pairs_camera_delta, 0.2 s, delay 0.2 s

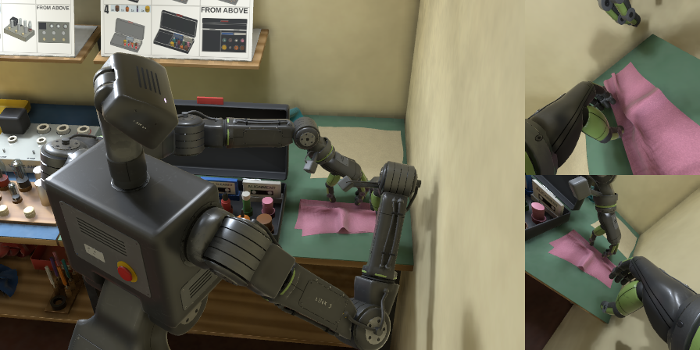R 266 93 1472, 4 77 64, 4 -64 77, 49, tips 14 15 125, 21 79 125, 4 79 126, -12 80 122, -28 82 110. L 216 63 1662, 5 78 62, -99 -4 12, 47, tips 15 -16 124, 21 -78 125, 4 -78 125, -13 -79 121, -27 -81 110. Base. Camera 1953, -4 -77 -63

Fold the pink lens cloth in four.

R: position x=+0 y=+0 z=+0 grip=+1 thumb thumb_x=+0 thumb_y=+0 thumb_z=+0 index index_x=+0 index_y=+0 index_z=+0 middle middle_x=+0 middle_y=-1 middle_z=+0 ring ring_x=+0 ring_y=-1 ring_z=+0 little little_x=+0 little_y=+0 little_z=+0 | L: position x=+0 y=+6 z=+5 rotation rx=+0.0 ry=+0.0 rz=+0.0 grip=+1 thumb thumb_x=+0 thumb_y=+0 thumb_z=+0 index index_x=+0 index_y=-1 index_z=+0 middle middle_x=+0 middle_y=+0 middle_z=+0 ring ring_x=+0 ring_y=+0 ring_z=+0 little little_x=+0 little_y=+0 little_z=+0 | base forward=+0 left=+0 turn_left=+0.0
